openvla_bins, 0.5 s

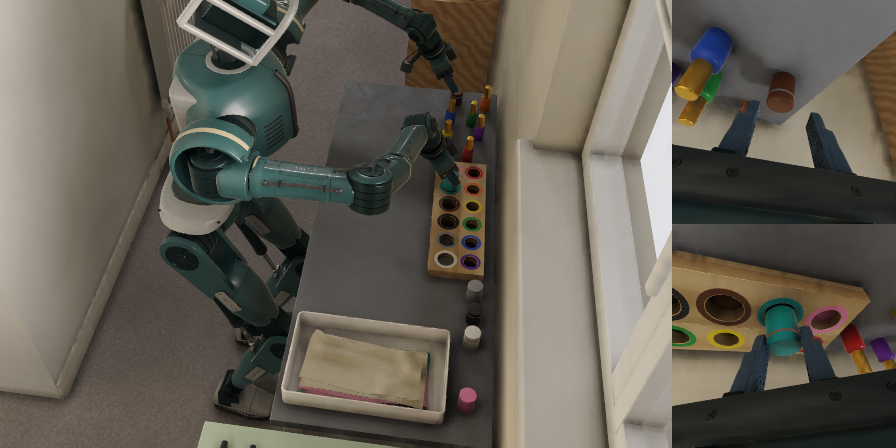R 279 -117 1894, 45 47 76, -33 -70 63, 33. L 312 -387 2122, 46 52 71, -16 -74 65, 50. Base. Camera 1399, 0 -67 -75

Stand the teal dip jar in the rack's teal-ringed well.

128 134 134 128 128 128 66 128 128 128 128 128 128 116 128 128 128
